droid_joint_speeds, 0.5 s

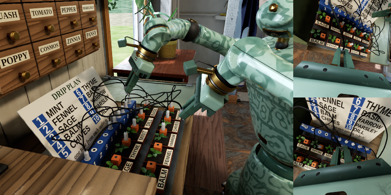R joints 137 4 -99 65 -121 97 18, 721 -11 175, 47 -4 -88, 18 -97 14, 11. L joints 129 62 -80 121 -108 84 24, 573 187 181, 44 -40 -80, -33 -90 27, 12. Torso joints 87. Base. Camera 722 660 463, -9 -89 -44, -99 10 -1

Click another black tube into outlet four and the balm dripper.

[-0.24, -0.17, 0.08, -0.12, -0.23, -0.42, 0.42, 1.00, -0.13, 0.10, -0.13, -0.01, -0.36, -0.20, -0.15, 1.00, 0.000, 0.000, -0.001, -0.001]
